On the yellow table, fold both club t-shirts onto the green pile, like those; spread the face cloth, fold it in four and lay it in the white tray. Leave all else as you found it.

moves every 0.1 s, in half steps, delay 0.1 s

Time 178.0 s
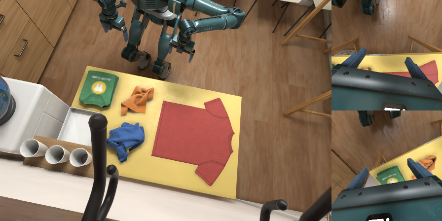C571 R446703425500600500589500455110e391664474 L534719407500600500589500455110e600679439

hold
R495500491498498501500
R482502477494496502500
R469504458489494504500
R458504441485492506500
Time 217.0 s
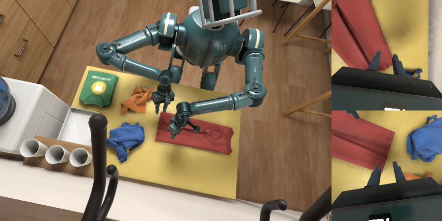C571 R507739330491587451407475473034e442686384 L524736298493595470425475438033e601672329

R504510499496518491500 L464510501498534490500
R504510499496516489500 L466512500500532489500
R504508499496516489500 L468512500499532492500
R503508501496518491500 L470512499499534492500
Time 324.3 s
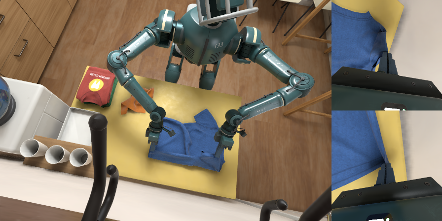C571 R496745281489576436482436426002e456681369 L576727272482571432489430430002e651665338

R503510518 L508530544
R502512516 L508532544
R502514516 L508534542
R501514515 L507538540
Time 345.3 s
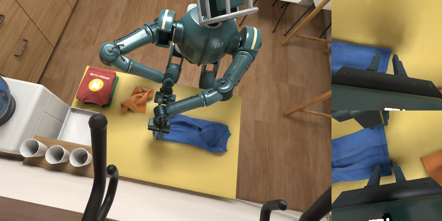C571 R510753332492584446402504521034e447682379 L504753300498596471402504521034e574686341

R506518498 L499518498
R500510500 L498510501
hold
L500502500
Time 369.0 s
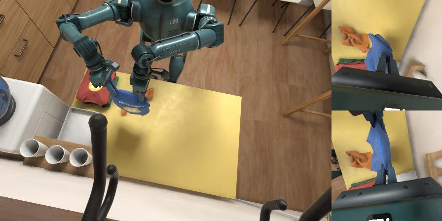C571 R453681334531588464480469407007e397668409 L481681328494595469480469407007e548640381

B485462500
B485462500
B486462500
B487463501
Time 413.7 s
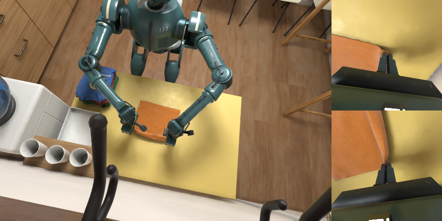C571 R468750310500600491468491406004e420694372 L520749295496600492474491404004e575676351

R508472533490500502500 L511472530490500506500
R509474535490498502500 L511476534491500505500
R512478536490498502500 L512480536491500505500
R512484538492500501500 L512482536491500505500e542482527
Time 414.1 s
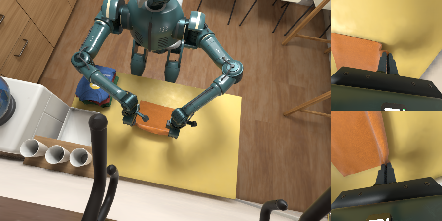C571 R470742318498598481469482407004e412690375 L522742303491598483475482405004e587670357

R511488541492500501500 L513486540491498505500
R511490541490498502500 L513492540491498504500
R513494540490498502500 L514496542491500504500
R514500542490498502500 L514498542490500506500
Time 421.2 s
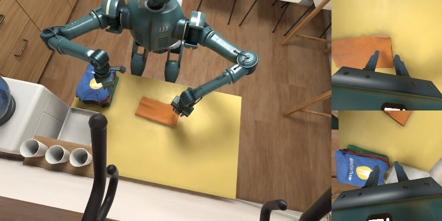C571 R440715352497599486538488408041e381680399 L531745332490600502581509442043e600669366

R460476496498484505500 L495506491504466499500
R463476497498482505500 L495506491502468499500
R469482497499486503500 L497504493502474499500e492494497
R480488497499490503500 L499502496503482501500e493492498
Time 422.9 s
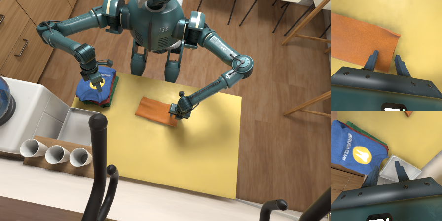C571 R428708351496598483554488417044e376679405 L529755328490599502596511472047e596674361

L500508500
hold
hold
hold
L500504500
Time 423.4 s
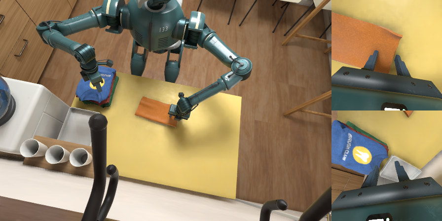C571 R428708351496598483554488417044e376679405 L529757328489599502595511472047e596675361

hold
hold
L500504500
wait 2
L498504501499500498494
L496506501499500498488
hold
L498506501502500499493
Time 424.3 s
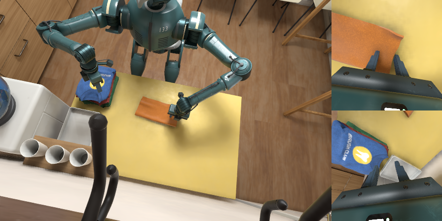C571 R428708351496598483554488417044e376679405 L528757328489599502595511472035e595675361

L498506501
L498506501499500498494
L496506501
L496508501499500498493
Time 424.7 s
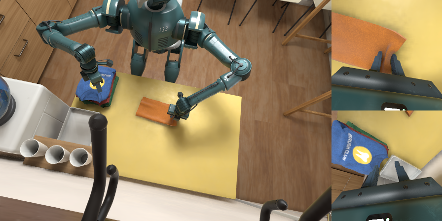C571 R428708351496598483554488417044e376679405 L527757329489599502595511472024e595675361

L496508501
L496508501502500499494
L496508501
L496508501499500498493
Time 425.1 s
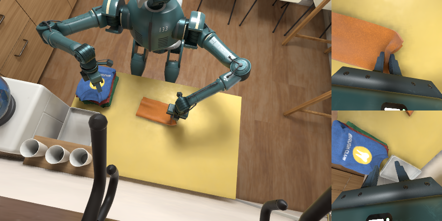C571 R428708351496598483554488417044e376679405 L526756329489599502595511472014e594675360

L494510502
L496510501502500499494
L497510503502500499494
L497512503500500500495
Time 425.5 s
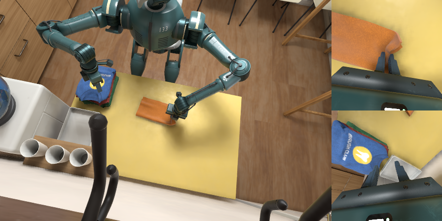C571 R428708351496598483554488417044e376679405 L525756329489599502595511472010e594675360

L496512501500500500495
L497512503502500499495
hold
L499512503
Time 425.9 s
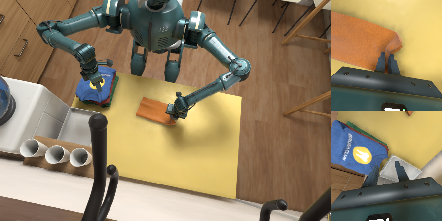C571 R428708351496598483554488417044e376679405 L525756329489599502595511472010e594675360

hold
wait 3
L499502503500502496500
L497492503500502494500
L493480503498502490500
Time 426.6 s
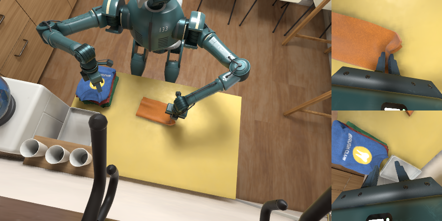C571 R428708351496598483554488417044e376679405 L525755329491600502596509472009e593674359

L488470502498502488500
L482464505497502486500
L478466509497502486500
L473470508497500486500
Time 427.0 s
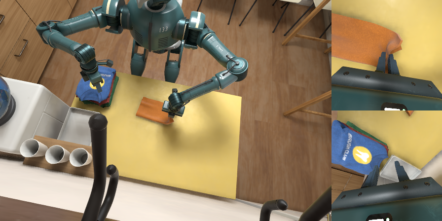C571 R428708351496599483554488417044e376679405 L522749330500600500596500471008e589670358

L471474509497500486500e453472488
L468476510498500488500e451472489
L466480511498500488500
L465484509498500488500
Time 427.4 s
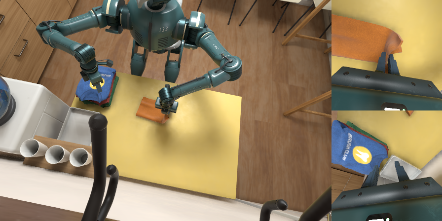C571 R428708351496598483554488417044e376679405 L514743333511599497595489471008e576664355

L465488509498500488500
L464490512498500488500
L462494512498500488500
L462498512498500490500
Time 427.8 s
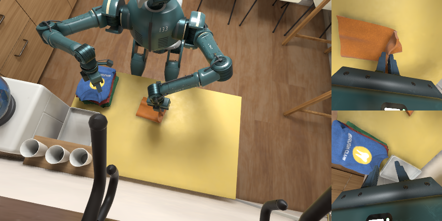C571 R428708351496598483554488417044e376679405 L507740335518598496594481471008e568662353

L460500513498500490500
L462504512498502488500e440494500
L464508512495502487500
L466510511495500487500
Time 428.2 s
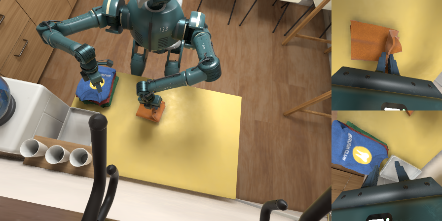C571 R428708351496599483554488417044e376679405 L498741338526596494592473471008e555661352

L466516511498500488500
L468522510497500486500
L473526508497500486500
L479530506497500486500
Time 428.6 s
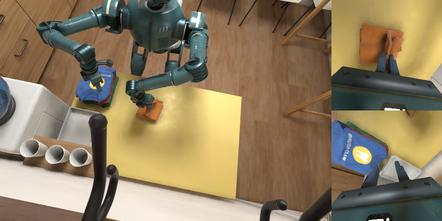C571 R428708351496598483554488417044e376679405 L490746340537593492588462472008e539664352

L484532504496500484500
L489528504497500486500
L494522502497500493500
L498512501499500496500
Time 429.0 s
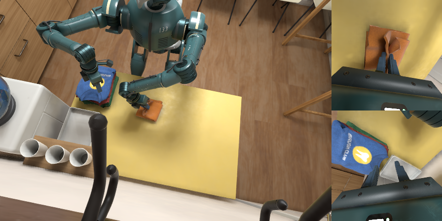C571 R428708351496598483554488417044e376679405 L488752341545589490584454473008e530669353

hold
hold
hold
L496500501
L491500504
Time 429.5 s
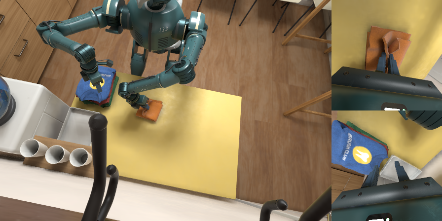C571 R428708351496598483554488417044e376679405 L488752341546588490584453473008e529670353

hold
hold
L500500500
hold
L500500500500500500504
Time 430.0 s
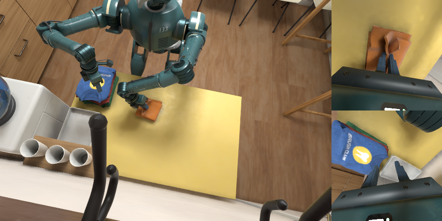C571 R428708351496599483554488417044e376679405 L486752341546588490584453473008e528670353

L498500501501500504500
L498500501500500506504e508492499
L498500501501500508500e510492498
L498498501503500507508e512494498
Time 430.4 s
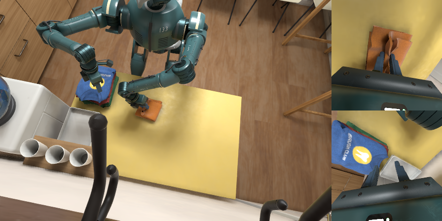C571 R428708351496598483554488417044e376679405 L486752342542590491586457473016e530669353

L497500499504500509500
L497500499502500510500
L491500504504500516500
L481502505504500522503
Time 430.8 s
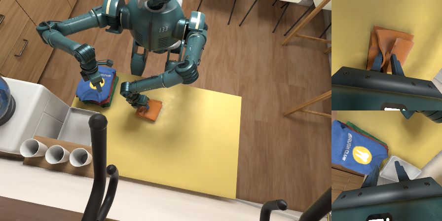C571 R428708351496598483554488417044e376679405 L485752342536593492589463472024e533668352

L473504508506500526500
L468502510506500526500
L464500512505500524500
L465500509504500522500
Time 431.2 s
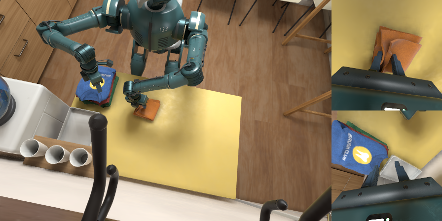C571 R428708351496599483554488417044e376679405 L479752344518598496594482471027e538669351

L469498510506500521500
L478494509505500519503
L487482505503500514500
L497474499e512480504
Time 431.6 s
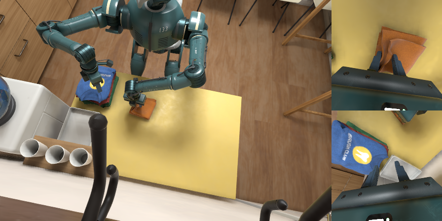C571 R428708351496599483554488417044e376679405 L473751345503600499596497471030e542671349

L504470499501500502500e510478505
L506468498
L506468498501500502500
L506470498
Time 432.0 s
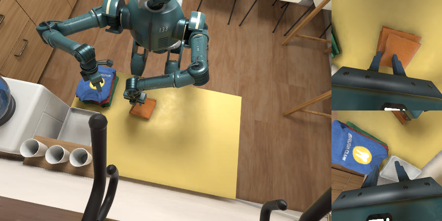C571 R428708351496598483554488417044e376679405 L474744345501600500596499471030e546667350

L506472498
L507474497501500502500
L506482498
hold
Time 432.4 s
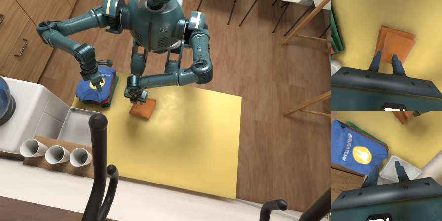C571 R428708351496598483554488417044e376679405 L475738345500600500596500471030e548665351

hold
hold
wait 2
R504500499500496500500 L518494495500500500503
R508502499502492499500 L538488492498500501506
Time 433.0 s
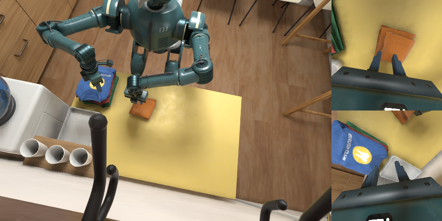C571 R428708351496599483555488418044e376679405 L477738344500600500596500470031e550664351

R516504498503488501500 L556480485
R525508497503484503500 L572476481497500499504e568480510
R532510494505482502500e516492479 L580474480496500500500e577478516
R536512495504482500500e517486478 L582476479496500501503e580488519
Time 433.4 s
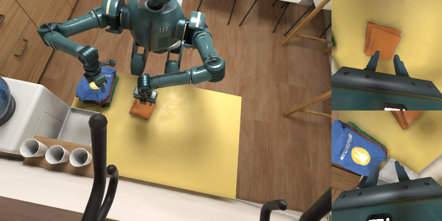C571 R432710350497599485563491423044e378679403 L489733341499600498596500470040e560662352

R540514493503482501500e520490475 L582478479498500501500e579494521
R547518493505482502500 L582480479497500499504
R550518491505480502500 L580482480497500499500
R554520490506474500500 L581484477497500499504
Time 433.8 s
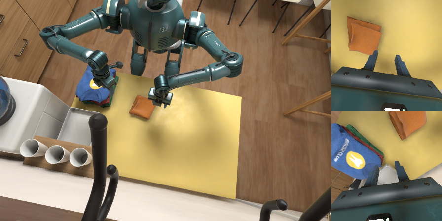C571 R443713349497599489575494434044e385678395 L510728336499600495596500470047e582660358

R564524488508472499500 L581486477498500501500
R572528487508470499500 L582486479498500501504e567508536
R578530485506470500500 L580488480497500499500e559506537
R578532485506474500500 L572490481497500499503
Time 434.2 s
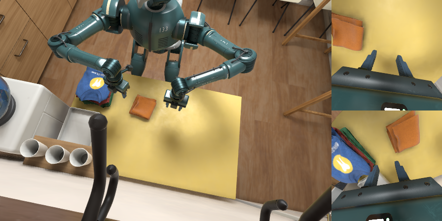C571 R456718346499600494586497450044e392679387 L525725332498600493595500470055e594662364

R580534484507476502500 L568492482
R576532486506476500500 L564492482498500501500
R560524490506482498500 L551494487
R541516491504488499500 L533496492
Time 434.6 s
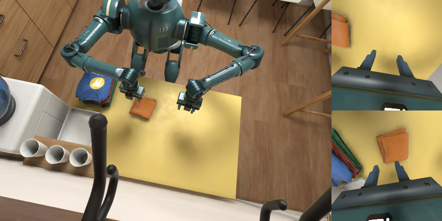C571 R473725343500600499594500467044e406682378 L540724328497600492595500470058e605666371

R521510494500494500500 L517498494
hold
hold
hold
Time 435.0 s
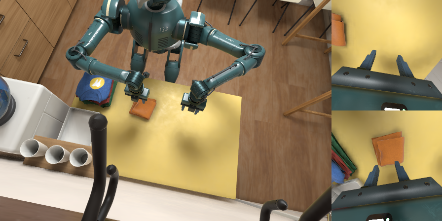C571 R477727342500600500595500470044e411683375 L543723327498600492595500470058e607667373

hold
hold
R508504499501500502503
R516510498
R527518498501502504500
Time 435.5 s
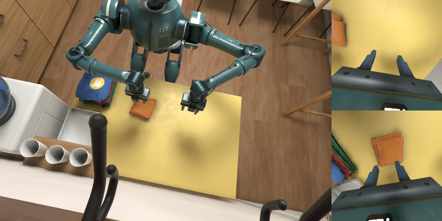C571 R479728342499600500595501470047e412683375 L543723327498600492595500470058e607667373

R533524496502504506500
R535526495500504506500
R535528495500504506503
R531530497500504506500
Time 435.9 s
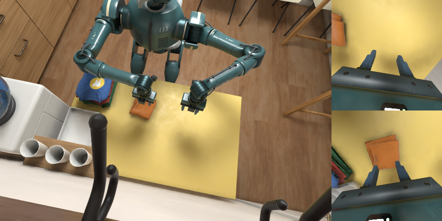C571 R486734341494600501594506467050e422685372 L543723327498600492595500470058e607667373

R526534496500506506500
R520538497500504506500
R515542499501502504500
R508544499501502502500
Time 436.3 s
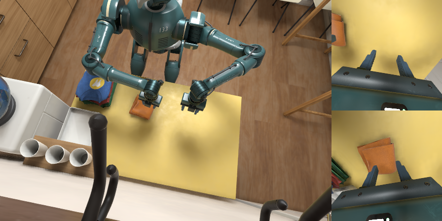C571 R491742341490599502593510465050e429688370 L543723327498600492595500470058e607667373

R504544499
R504544499
R502544499
R502536499
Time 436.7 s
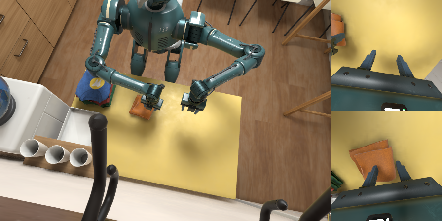C571 R492751340490599503593511464050e430692370 L543723327498600492595500470058e607667373

R500524500
R500512500
hold
hold
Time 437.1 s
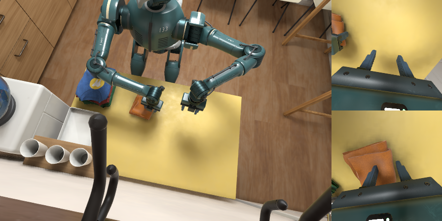C571 R492755340490599502593511464050e430695370 L543723327498600492595500470058e607667373

R500502500
R500504500
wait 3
R500504500
R500506500
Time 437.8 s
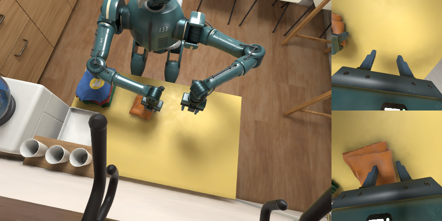C571 R492755340490599502593511464050e430695370 L543723327498600492595500470058e607667373

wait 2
R500504500
R500506500
hold
R500506500
L500500500
hold
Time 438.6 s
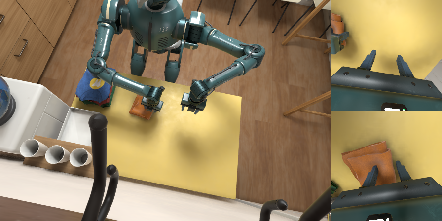C571 R492756340489599502593511464051e430696370 L543723327498600492595500470058e607667373

R500504500499500498494
R498504501
R496504501500500500489
hold
R498506501499500498492
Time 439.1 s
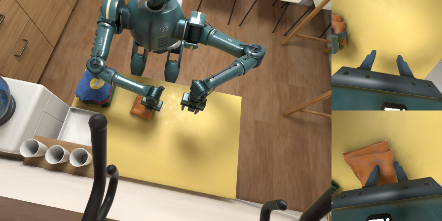C571 R491756340489599502593511464038e430695371 L543723327498600492595500470058e607667373

R496506501
R496506501499500498492
R496506501
R496506501501500497490
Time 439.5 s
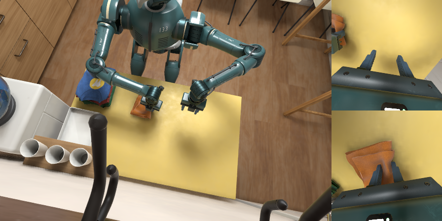C571 R491756341489599502593511464024e429695371 L543723327498600492595500470058e607667373

R496506501
R496506501500500500492
R496506501
R496506501500500500493
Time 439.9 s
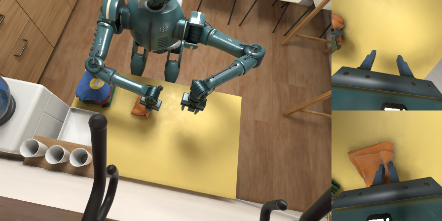C571 R490756341490599502593511464014e428695371 L543723327498600492595500470058e607667373

R494506502500500500493
R494508502500500500494
R494508502502500499494
R496508501502500499494
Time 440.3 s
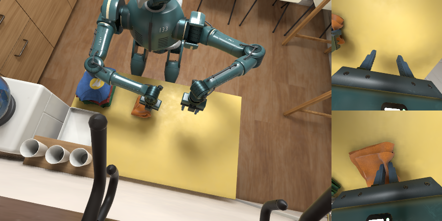C571 R490756341490599502593510464011e427695371 L543723327498600492595500470058e607667373

hold
hold
R494494502
R491478504
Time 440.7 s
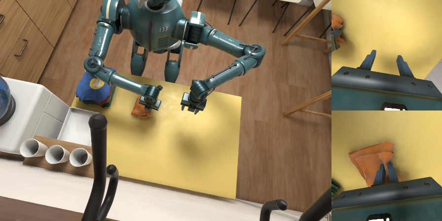C571 R490755341490600502593510464011e427695371 L543723327498600492595500470058e607667373

R484458502500502500500
R479444502
R475440503500504500500
R472440500499508498500
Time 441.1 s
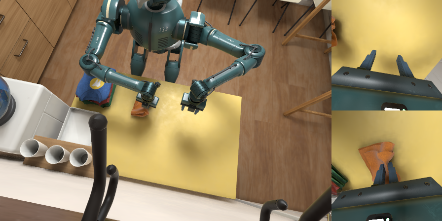C571 R486745342491600502593509463011e424691371 L543723327498600492595500470058e607667373

R473442496497514497500
R473442491495520498500
R471444485495524498500
R471450479493526498500
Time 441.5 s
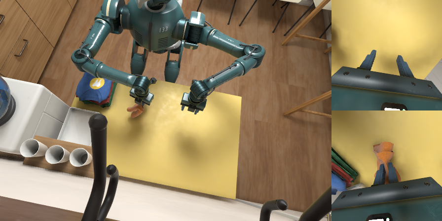C571 R480733341493600500588506453011e417685373 L543723327498600492595500470058e607667373

R474460476490530497500
R478470476490532495500
R479476474490532495500
R477476468490532495500
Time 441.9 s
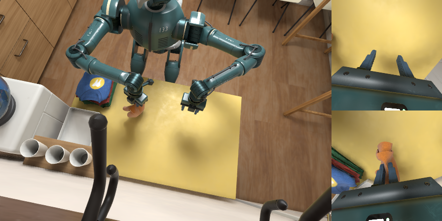C571 R474724335496600494576499435011e413680375 L543723327498600492595500470058e607667373

R476478464490532495500
R474480465488532496500
R473484463488534496500
R473486463490534495500
